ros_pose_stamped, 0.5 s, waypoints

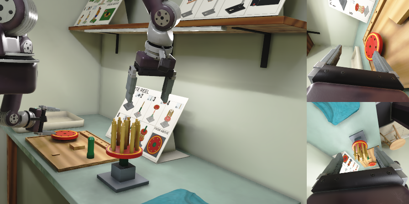R 388 -285 1104, 8 33 -94, -97 25 1, 94. L 356 347 890, 91 36 -21, -20 -9 -98, 94. Base. Camera -96 -923 1225, 61 77 -17, 79 -61 7
right_pose: {position: {x: 0.3883, y: -0.2849, z: 1.1039}, orientation: {x: -0.601, y: 0.780, z: 0.108, w: 0.136}}
right_gripper: {position: 0.0940}
left_pose: {position: {x: 0.3560, y: 0.3465, z: 0.8899}, orientation: {x: -0.645, y: 0.437, z: -0.356, w: 0.516}}
left_gripper: {position: 0.0940}
base: {forward: 0.0000, left: 0.0000, turn_left: 0.000}

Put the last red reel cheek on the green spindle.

right_pose: {position: {x: 0.3891, y: -0.2853, z: 1.1033}, orientation: {x: -0.601, y: 0.780, z: 0.109, w: 0.136}}
left_pose: {position: {x: 0.3562, y: 0.3535, z: 0.8507}, orientation: {x: -0.651, y: 0.428, z: -0.350, w: 0.520}}
base: {forward: 0.0001, left: 0.0001, turn_left: 0.000}
